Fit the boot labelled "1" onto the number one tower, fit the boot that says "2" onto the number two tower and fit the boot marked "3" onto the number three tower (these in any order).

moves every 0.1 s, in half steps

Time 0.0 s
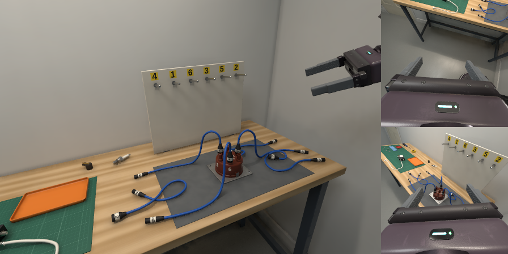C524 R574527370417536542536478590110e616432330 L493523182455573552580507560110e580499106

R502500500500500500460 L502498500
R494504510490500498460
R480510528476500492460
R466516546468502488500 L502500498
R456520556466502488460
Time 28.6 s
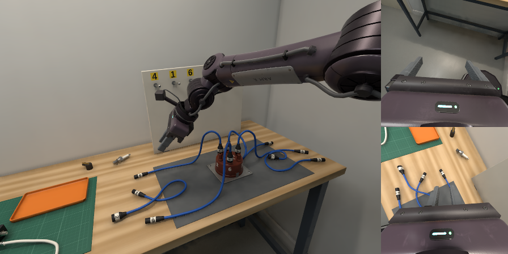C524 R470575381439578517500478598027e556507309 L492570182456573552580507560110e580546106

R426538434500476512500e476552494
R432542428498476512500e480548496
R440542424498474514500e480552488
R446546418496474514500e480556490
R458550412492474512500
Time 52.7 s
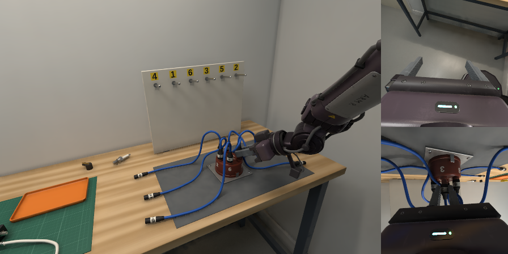C524 R536586385439552560430500428019e558496291 L493570182456573552580507560110e580546106

R504528500496500496500e492512510
R502532500e494512510
R504532500494500494500
R504540500
R504540500
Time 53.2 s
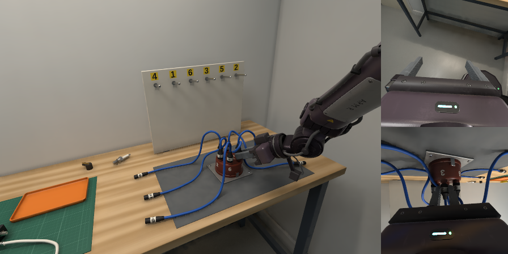C524 R536588385439552560430501428019e557498293 L493570181455573552580507560110e580545106

R504534500
R504520500
R504510500496502498500
R504502500
R502496500500500500500
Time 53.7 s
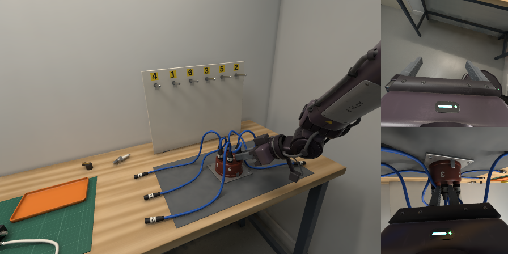C524 R536589385439553560430500428019e557498293 L492570182456573552580507560110e580545106

hold
hold
hold
hold
R502492500
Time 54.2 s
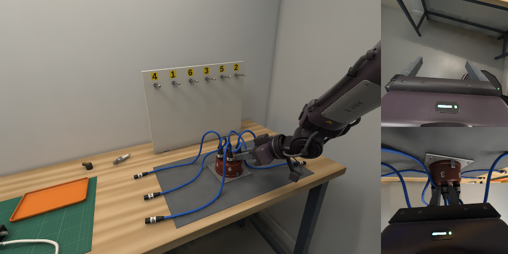C524 R536589385439553560430500428019e557498292 L492570182456573552580507560110e580546106

R502490500
R502488500
hold
hold
R504494500502500502500e504496506
R504498500500500500510
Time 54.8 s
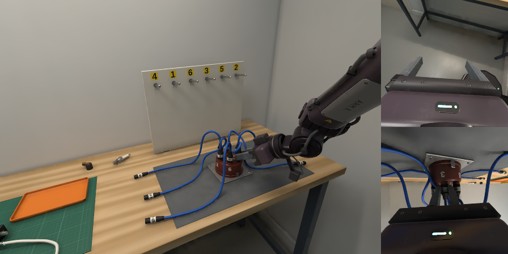C524 R536589385439553559430500428019e557497292 L492570182456573552580507560110e580546106

R504500500500500500506
hold
hold
R504502496
R510496490
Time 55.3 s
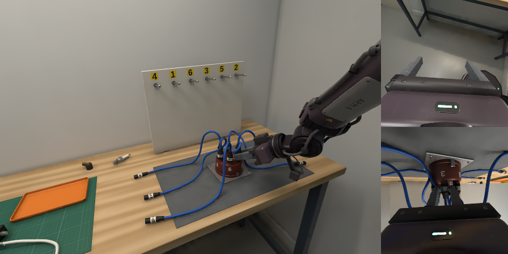C524 R536589385439553559430500428025e557497292 L493570182455573552580507560110e580546106

R518488484
R524482480e508484488
R528480480498502500500e520472496
R538478486488506498500e526464498
R554478492476512496540e530464500
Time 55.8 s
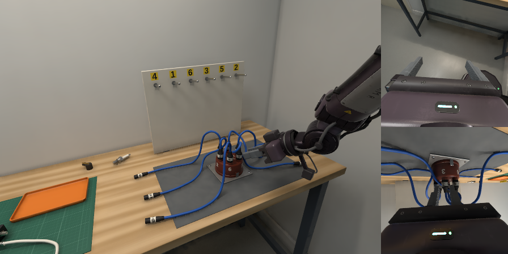C524 R543584380441556559429498430025e562491290 L492570182456573552580507560110e580545106

R574480500472514496540e514484506
R588486504472516496540e484524516
R594494508472516496540e462554532
R590498512472514496500e466560552
R576500512472514496500e496524556
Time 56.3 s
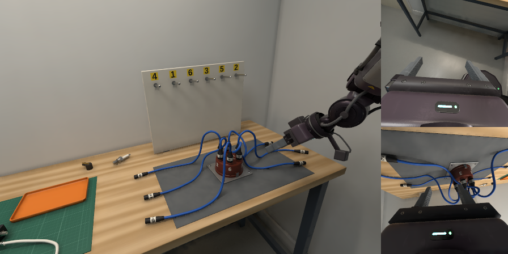C524 R565580381452572549419484444070e558496296 L492570182456573552580507560110e580546106

R560502510474514496500e522484544
R536500504484508498500e522478524
hold
R502500500
hold
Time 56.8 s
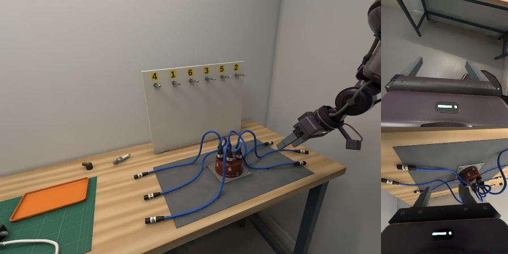C524 R573581382456579543415479451070e562494302 L493570182455573552580507560110e580546106

hold
hold
hold
hold
hold
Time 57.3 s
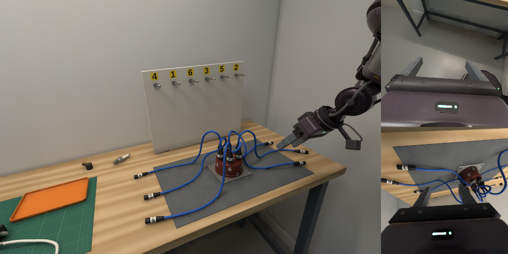C524 R573581382456579543415479451070e562494302 L493570182455573552580507560110e580546106

hold
hold
hold
hold
hold
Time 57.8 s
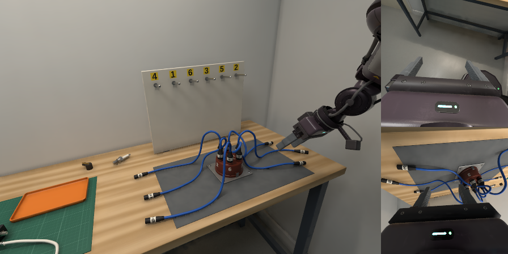C524 R573581382456579543415479451070e562494302 L493570182455573552580507560110e580546106

done
